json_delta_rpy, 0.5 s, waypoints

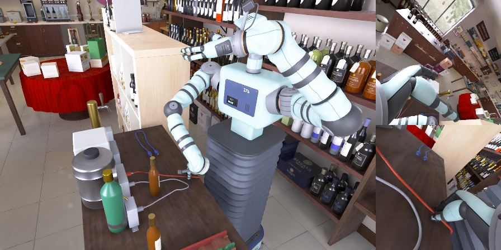R 319 -57 13, 7 -10 -99, -58 -82 4, 0, tips 13 36 105, 18 41 105, 4 37 105. L 427 95 698, -17 -99 -3, -90 14 42, 81, tips 13 10 103, 18 -89 104, 3 -89 105. Base. Camera 880 604 822, -55 -67 -50, -78 63 2

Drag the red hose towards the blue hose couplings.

{"right": {"position": {"x": -24.5, "y": 9.2, "z": 8.4}, "rotation": {"roll": 0.1, "pitch": -0.3, "yaw": -0.5}, "thumb": {"thumb_x": 0.3, "thumb_y": 7.9, "thumb_z": -2.8}, "index": {"index_x": -0.7, "index_y": -6.8, "index_z": -2.9}, "middle": {"middle_x": 0.0, "middle_y": -2.0, "middle_z": -1.0}}, "left": {"position": {"x": 1.2, "y": -1.1, "z": -0.2}, "rotation": {"roll": 0.1, "pitch": 0.0, "yaw": 0.0}}}
